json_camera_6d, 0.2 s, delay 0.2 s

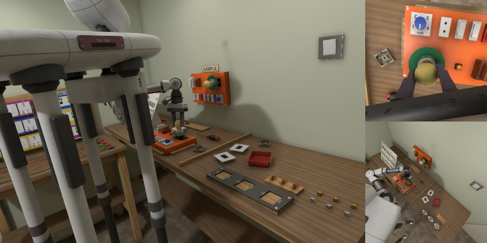R -24 15 1246, 6 98 17, -81 -5 59, 43. Base. Camera 465, -13 -96 -26
{"arm": {"position": [-0.024, 0.015, 1.246], "rotation": [-0.586, 0.171, -0.792, -0.808, -0.054, 0.586], "gripper": 0.043}, "base": [0.000, 0.000, 0.000]}

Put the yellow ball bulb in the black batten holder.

{"arm": {"position": [-0.024, 0.017, 1.248], "rotation": [-0.998, 0.044, 0.049, 0.035, -0.264, 0.964], "gripper": 0.039}, "base": [0.000, 0.000, 0.000]}
